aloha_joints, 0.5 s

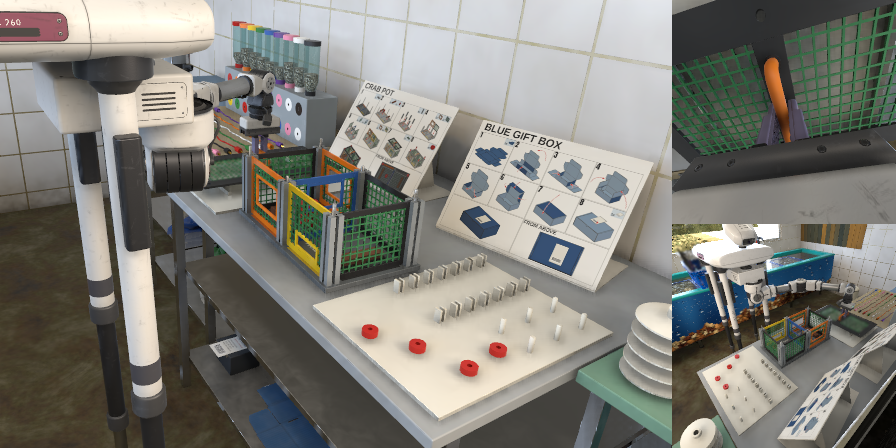R joints -76 92 90 50 89 92 116, 669 528 865, -1 0 -100, -100 0 1, 13. Torso joints 583. Base. Camera -86 -980 1405, 52 75 -41, 83 -55 6
[-1.326, 1.611, 1.567, 0.879, 1.548, 1.607, 2.016, 0.12, 0.583, 0.000, 0.000, 0.000]

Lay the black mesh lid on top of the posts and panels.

[-1.324, 1.768, 1.491, 0.888, 1.466, 1.763, 2.059, 0.00, 0.583, 0.000, 0.000, 0.000]
